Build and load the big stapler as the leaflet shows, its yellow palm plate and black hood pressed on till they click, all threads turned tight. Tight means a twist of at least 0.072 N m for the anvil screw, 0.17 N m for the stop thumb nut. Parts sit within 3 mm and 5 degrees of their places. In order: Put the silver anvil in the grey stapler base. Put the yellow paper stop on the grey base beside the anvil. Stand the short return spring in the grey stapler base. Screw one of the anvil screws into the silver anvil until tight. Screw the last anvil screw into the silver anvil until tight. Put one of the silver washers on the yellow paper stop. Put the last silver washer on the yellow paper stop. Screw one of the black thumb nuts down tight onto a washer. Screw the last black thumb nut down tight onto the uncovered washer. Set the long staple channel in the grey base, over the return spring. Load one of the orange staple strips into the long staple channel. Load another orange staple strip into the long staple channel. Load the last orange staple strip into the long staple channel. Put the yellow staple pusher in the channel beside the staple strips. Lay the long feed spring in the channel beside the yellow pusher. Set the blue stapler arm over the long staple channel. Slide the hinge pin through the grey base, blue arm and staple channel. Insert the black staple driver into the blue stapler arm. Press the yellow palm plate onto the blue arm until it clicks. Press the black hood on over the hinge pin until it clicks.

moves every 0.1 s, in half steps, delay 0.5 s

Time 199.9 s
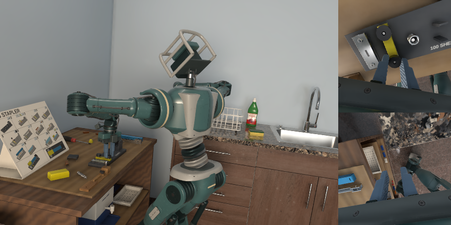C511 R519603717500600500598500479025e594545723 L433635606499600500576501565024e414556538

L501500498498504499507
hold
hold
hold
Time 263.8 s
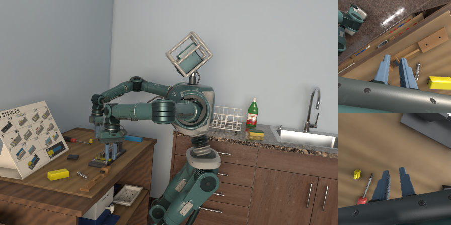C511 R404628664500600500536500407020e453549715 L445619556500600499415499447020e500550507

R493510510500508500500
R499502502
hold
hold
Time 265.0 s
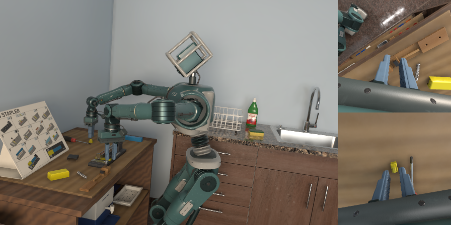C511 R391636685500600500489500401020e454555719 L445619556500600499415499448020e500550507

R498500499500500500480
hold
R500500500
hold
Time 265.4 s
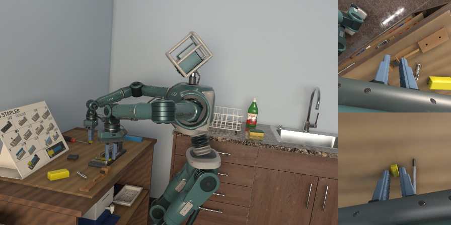C511 R391640685500600500489500401020e453558719 L445619556500600499415499448020e500550507

hold
hold
R504488495500498500500
R508474489500492500500
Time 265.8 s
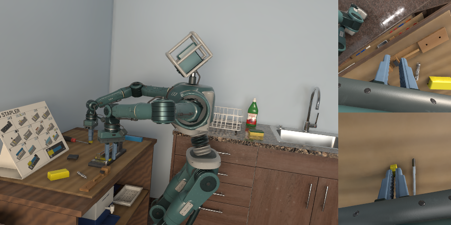C511 R391640685500600500489500401006e453558718 L445619556500600499415499448020e500550507

R521458471500478500500
R535450451500464500500
R549454432500450500500
R561464416500438500500
R567474408500432500500
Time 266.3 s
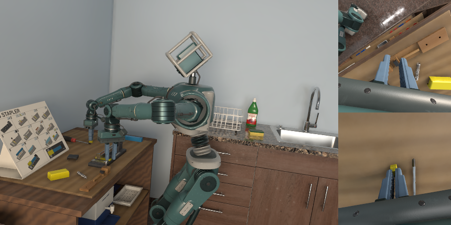C511 R392639685500600500489500401005e453558719 L445619556500600499415499448020e500550507

R569480404500432500500
R570484403500430500500e491480461
R570484403501430498500
R567484403501430498500
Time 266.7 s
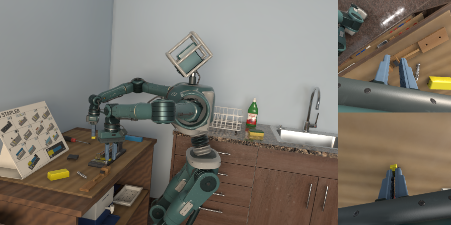C511 R399630675500600500515500401005e454551720 L445619556500600499415499447020e500550507

R566486405498430499500
R560496417498440499500
R549508432500452500500
R532514456500468500500
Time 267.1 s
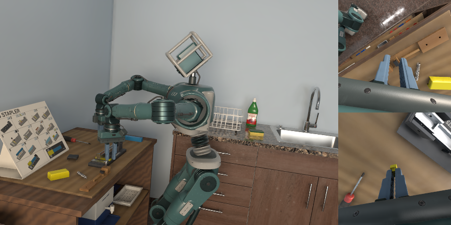C511 R413625654499600500563500422005e453546714 L445619556500600499415499447020e500550507

R516514477498484499500
R506510492498494499500
hold
hold
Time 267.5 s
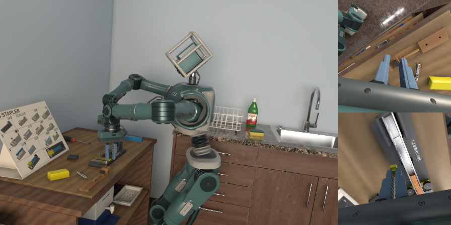C511 R428622634500600500593500463005e451545702 L445619556500600499415499448020e500550507

hold
R498504499
R497508498500502500500
R497514498
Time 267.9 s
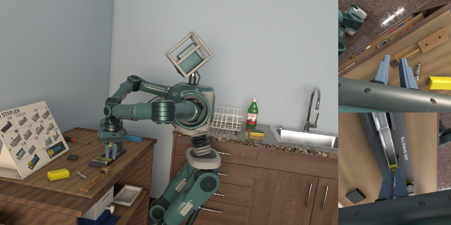C511 R432625628501600500598499478005e450547697 L445619556500600499415499448020e500550507

R498518499
R500516497
R500512497
R500506497
R500502497
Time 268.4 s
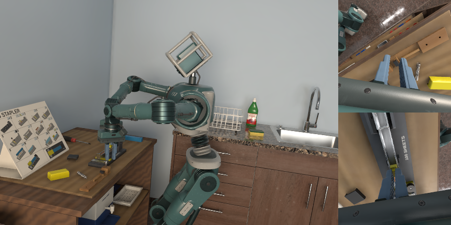C511 R432626627501600500597499478005e450547697 L445619556500600499415499448020e500550507

R500500497
hold
hold
R500500500500500500510
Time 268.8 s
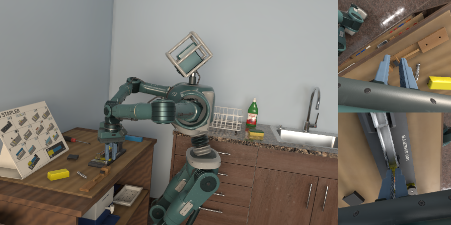C511 R432629627501600500597499477005e449549696 L445619556500600499415499447020e500550507

R500500500500500500508
hold
hold
hold
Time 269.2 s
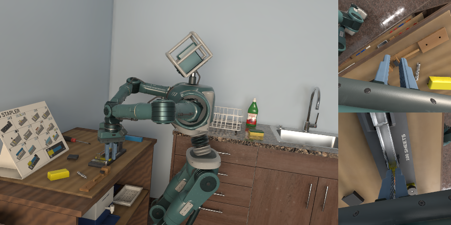C511 R432629626501600500597499477005e449550696 L445619556500600499415499447020e500550507

hold
R502490501 L486502502500496500500
R501478506 L468504504500492500503
R504468522 L442512505500488500500
R509462546 L423522508502482501500
R516462573e517464572 L411532510502478501500
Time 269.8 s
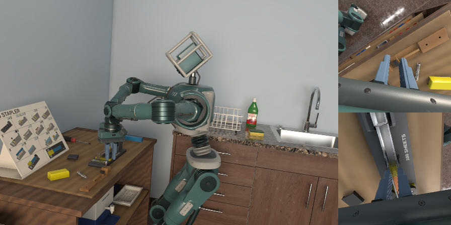C511 R432629626501600500597499477013e449550695 L445619556500600499415499448020e500550507

R521466594 L407542509500478500500
R523468605 L417548509500482500500
R524470611 L435548508500486503500
R524470611502500501500 L459538502500490503500
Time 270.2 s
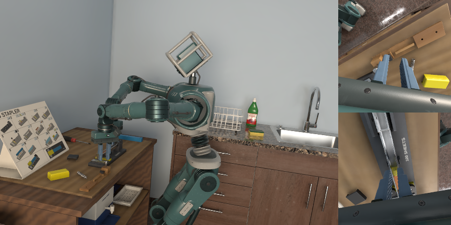C511 R432624630500600500597500477013e450547698 L436621557500600499419499441023e494550510

R525470609 L479526502
R525472612e571494596 L492514501
R525474612e579500592
R525474612e586512586
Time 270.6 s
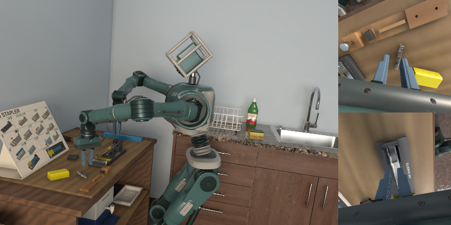C511 R437616650500600499597500477013e455540717 L417630559500600500428500430023e479553520

R524474611e590520580 L500500497500498500500
R523480608e591526568
R522486600 L500500500e498492503
R516490573 Le499494502
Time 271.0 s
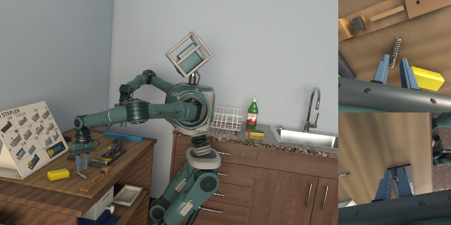C511 R442610675499600499597501477013e469539740 L413635559500600500431500428023e475556524

R510496547
R504500525
hold
hold
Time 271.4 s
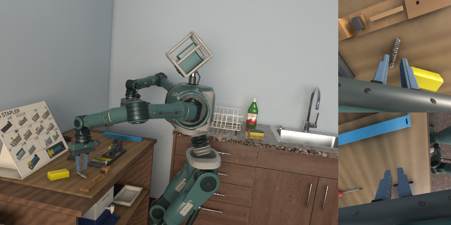C511 R447605698499600499597500477013e489543758 L413635559500600500431500427023e475556524

hold
L501506498500502500500
L501514498500506500500
L501524498500506500500
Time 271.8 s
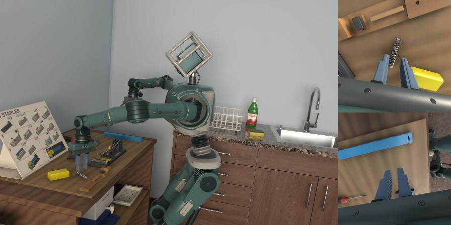C511 R449604707500600500597500477013e499547764 L413635559500600500431500427023e475555524

L503528500500506500500
L503524500
L501516498
hold
hold
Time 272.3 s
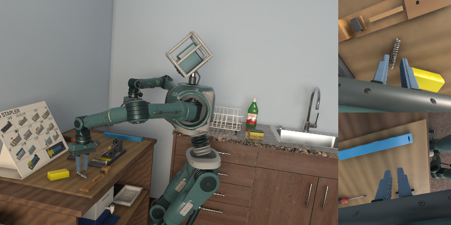C511 R449604707500600500597500477013e499547764 L413637559500600500430500429023e475556524

L500500500500500500477
hold
hold
hold
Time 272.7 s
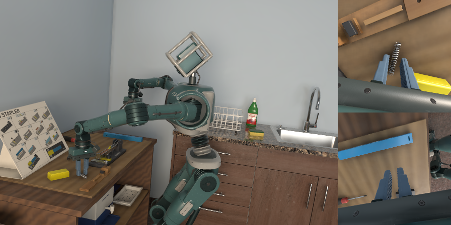C511 R449604707500600500597500477013e499547764 L414642558500600500428500431023e474558524

hold
hold
L501490508500502500500
L504476518500506500500
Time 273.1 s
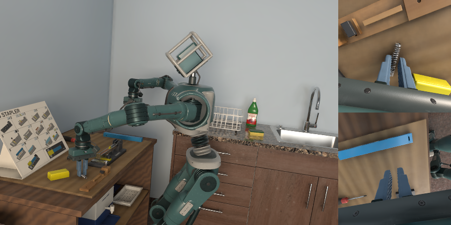C511 R449604707500600500597500477013e499547764 L414642558500600500428500431012e474558524

L511458543500516500500
L516446566500524500500
L521438587500532500500
L526438598500536500500e475464534
L529442603498538499500e472462542
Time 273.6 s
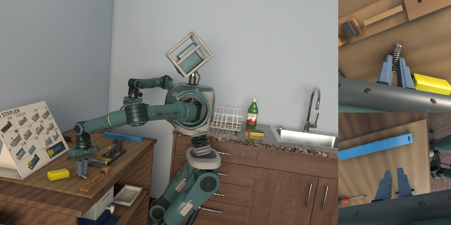C511 R449604707500600500597500477013e499547764 L414641559500600500428500431011e474558524

L530450605498538499500
L529466610500540500500
L528482614501540498500
L532496617501542498500
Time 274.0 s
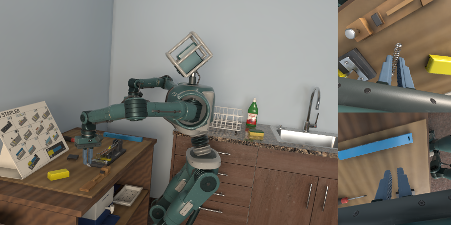C511 R449604707500600500597500477013e499547764 L417630572499600500417499444011e472553527

L532502619500544500500
L529506617500542500500e468500585
L528510612502540501500e473502589
L523520591502532501500
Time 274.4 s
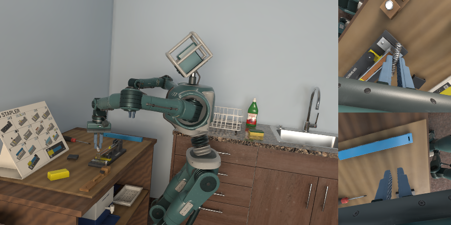C511 R449604707500600500597500477013e499547764 L423619596499600499404499471011e466547537

L516528566502524501500
L509530536500514500500
L503526512
L500514503
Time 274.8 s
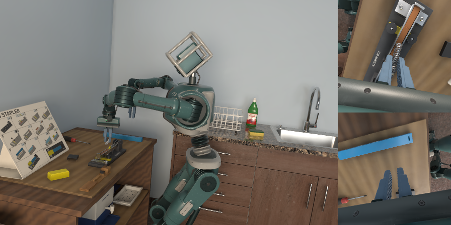C511 R449604707500600500597500477013e499547764 L429619622500600499400500503011e457547555

hold
hold
hold
hold
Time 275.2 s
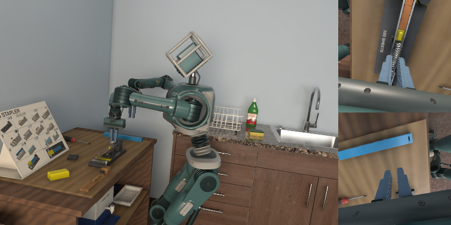C511 R449604707500600500597500477013e499547764 L433625637499600499402499522011e454550568

L498504496490500503500
L497506493481500506500
R500500500 L498508496482500504500
L498510499489500502500
L500508503
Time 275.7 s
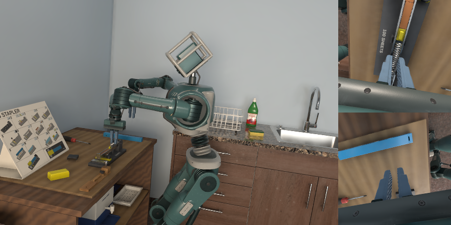C511 R449604707500600500597500477013e499547764 L433626637499600499402499522011e454551569

L501504506503500500500
L499502504508500499500
L499500502514500498500
L502500501515500496500
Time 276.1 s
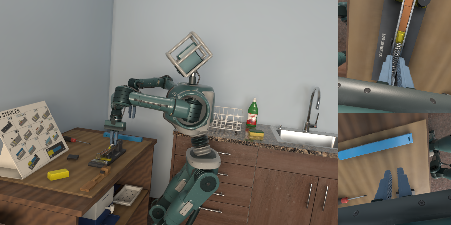C511 R449604707500600500597500477013e499547764 L433628637496599488402499522011e454550574

L500502500512500497500
L500502500508500499500
L500500500503500500500
hold
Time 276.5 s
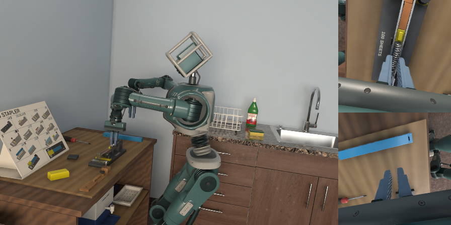C511 R449604707500600500597500477013e499547764 L433629637497600491402499522011e454551574

hold
hold
hold
L503500500
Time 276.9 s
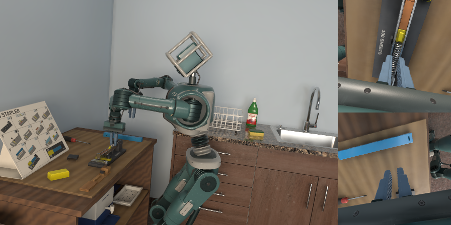C511 R449604707500600500597500477013e499547764 L433629637499600500402499522011e454552569

hold
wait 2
L500500500500500500510
L500500500500500500508
hold
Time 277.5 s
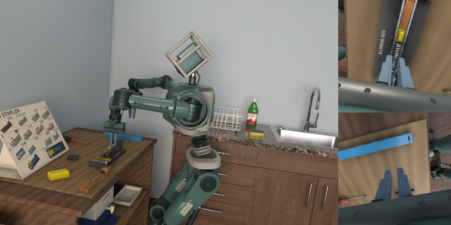C511 R449604707500600500597500477013e499547764 L433629637499600499402499522011e454552569

hold
hold
hold
R492500504500488500503 L502492494
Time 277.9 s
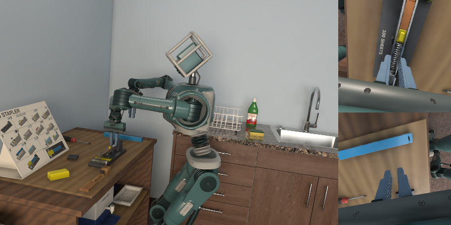C511 R449604707500600500597500477013e499547764 L433629637499600499402499522021e454552569

R483504510500474500511 L503482485
R468510517500456500500 L507468463
R455516524500438500509 L516462440
R449522530500426500500 L523460418
R446528530502420501508 L525462404
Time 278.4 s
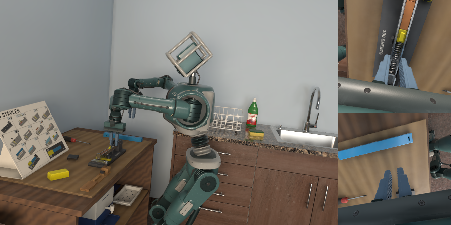C511 R449604707500600500598500478013e499547764 L433629637499600499403499522019e454552569

R445534529502418501500e477500488 L527466398e544472401
R443536531500416500500e475498487 L529468395e554476401
R444538533500416500500e472504487 L528468392e563486402
R445542532502420501500e471510486 L527470394e570492407
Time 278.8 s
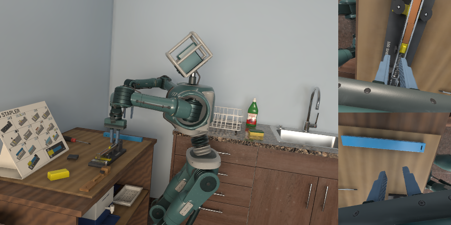C511 R441606711501600500599500516033e497548763 L436622627498600499403499522019e456548560

R451546526500428503500e472510485 L527472394500500497500e576496415
R459546522500440503500 L528474392
R474538516502460501500 L530474391
R487526508500478500500 L528476392
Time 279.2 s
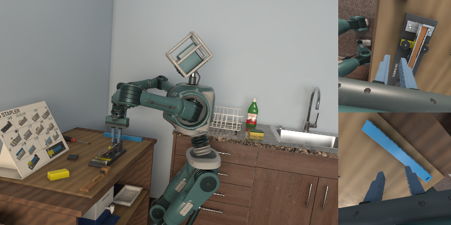C511 R429614718501600500571500571041e491548760 L442614605498600500402498522019e465543539

R495512504500490500500 L527480398
L524486409
R500500500 L518492431
L510496455
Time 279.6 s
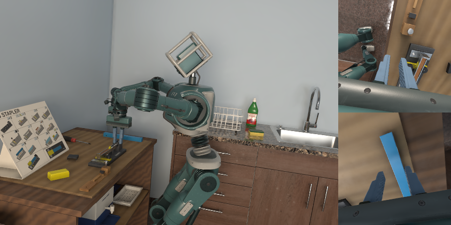C511 R419624724501600500529500596041e485550757 L448608582499600500402499522019e483542519

L504498478
hold
hold
hold
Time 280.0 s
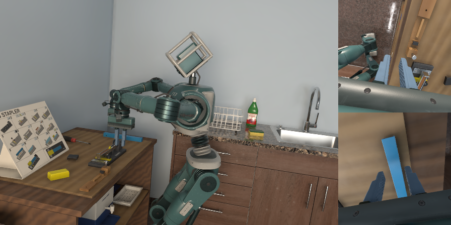C511 R418626724501600500522500598041e483552756 L454604561499600500402499522019e503548506

R500508500
R500516500
R500528500
R501536498
R503540500503502500500
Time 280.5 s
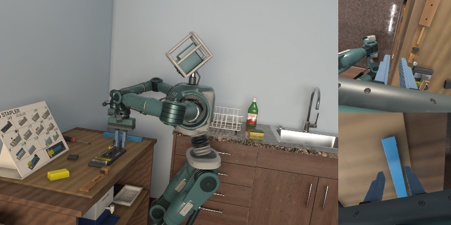C511 R418626724501600500522499598041e483552756 L455603557500600500402500522019e508550504

R502540501
R500536500500500500500
R500530500
R500520500
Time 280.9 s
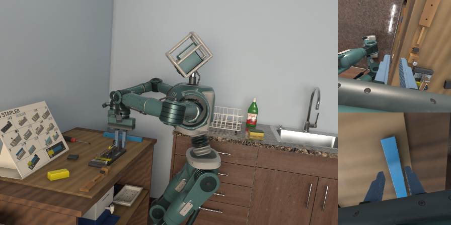C511 R418630724501600500522500598041e483553756 L455603557500600500402500522019e508550504

R500512500
hold
hold
R500500500500500500460
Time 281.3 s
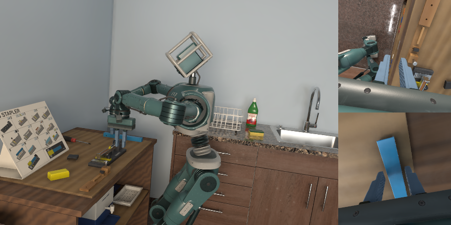C511 R419638724501600501523498597041e481556755 L455604557500600500402500522019e508550504

hold
hold
hold
hold
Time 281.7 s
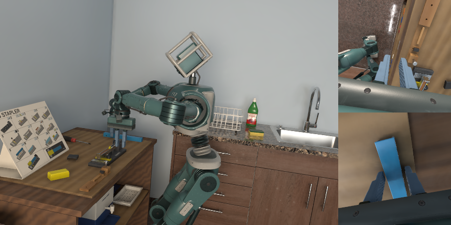C511 R419641724501600501522499597041e480557755 L455604557500600500402500522019e508550504

hold
R500490493500502500500
R502476484500508500500
R506458460500518500500
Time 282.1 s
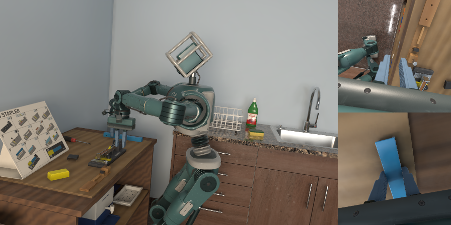C511 R419641724501600501522499597030e480557755 L455604557500600500402500522019e508550504

R510444435500530500500e488474489
R512438412500540500500e478464479
R515438400500546500500
R516438396500548500500
R516442393498548499500
